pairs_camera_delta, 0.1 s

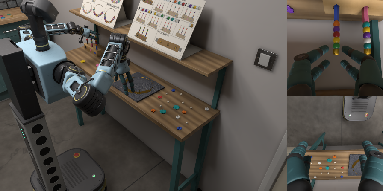R -107 -49 1156, -1 81 58, -66 -44 61, 112, tips 19 -66 131, 19 66 131, -19 66 131, -19 -66 131. L -377 -470 1915, 61 5 79, -70 -42 58, 26, tips 18 21 131, 19 -21 131, -19 -21 131, -19 21 131. Base. Camera 1706, 1 -81 -58

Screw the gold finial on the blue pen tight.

R: position x=-1 y=+0 z=+0 rotation rx=+0.1 ry=+0.0 rz=+0.0 middle middle_x=+0 middle_y=+0 middle_z=+0 ring ring_x=+0 ring_y=+0 ring_z=+0 | L: position x=-1 y=-8 z=+1 rotation rx=+1.7 ry=-21.5 rz=-16.4 grip=+1 thumb thumb_x=+0 thumb_y=+1 thumb_z=+0 middle middle_x=+0 middle_y=+0 middle_z=+0 ring ring_x=+0 ring_y=-1 ring_z=+0 | base forward=+0 left=+0 turn_left=+0.0
